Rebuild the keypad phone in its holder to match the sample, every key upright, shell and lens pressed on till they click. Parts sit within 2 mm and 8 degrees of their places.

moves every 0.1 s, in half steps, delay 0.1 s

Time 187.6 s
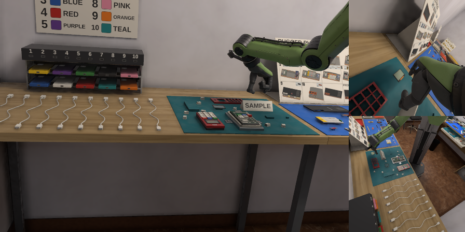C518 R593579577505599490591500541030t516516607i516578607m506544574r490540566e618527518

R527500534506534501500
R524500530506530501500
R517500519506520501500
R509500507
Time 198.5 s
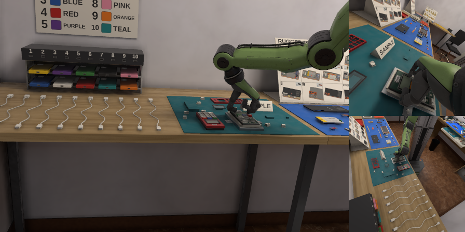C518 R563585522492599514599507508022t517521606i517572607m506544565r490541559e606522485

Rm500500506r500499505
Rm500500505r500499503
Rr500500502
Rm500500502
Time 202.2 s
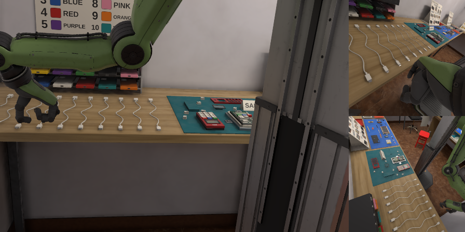C518 R412580452478597510579512559012t517528606i518567608m506544574r490540566e475523447

R504498503 B508501507
B503501498
B502501490
B505500481
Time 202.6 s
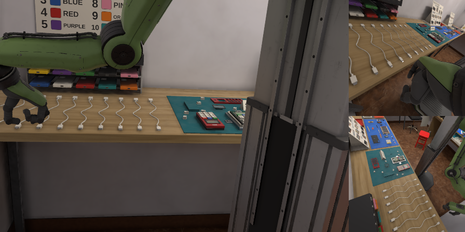C518 R409580450478597509579512560012t517528606i518567608m507544574r490540566e469523444

B508500471
B511500462
B513500453
R502500502 B515500445
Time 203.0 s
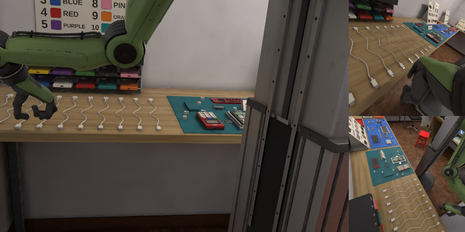C518 R411580460478597511584512553012t517528606i518567608m506544574r490540566e471523448

B516500437
B518499431
R500500500500502500500 B520499425
B522499421
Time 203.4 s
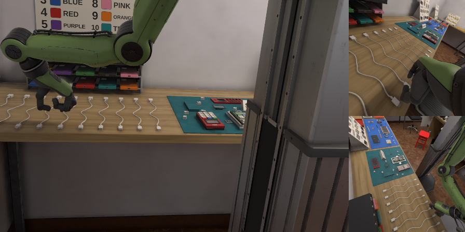C518 R419580481481597515592512537012t517528606i518567608m506544574r490540566e475523457

R500500500500500500500 B522499417
B523498413
B523498412
B523498413
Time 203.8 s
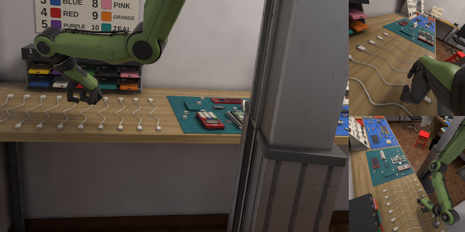C518 R434580505485597520598512513012t517528606i518567608m506544574r490540566e483523468

B523498414
R500500500 B523498416
B522498420
B520498425
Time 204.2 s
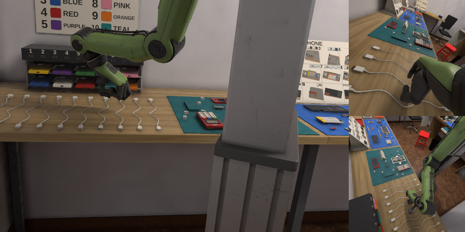C518 R455580525490597522599512489012t517528606i518567608m506544574r490540566e494523477

B519498430
B517498437
B515499445
B513499453
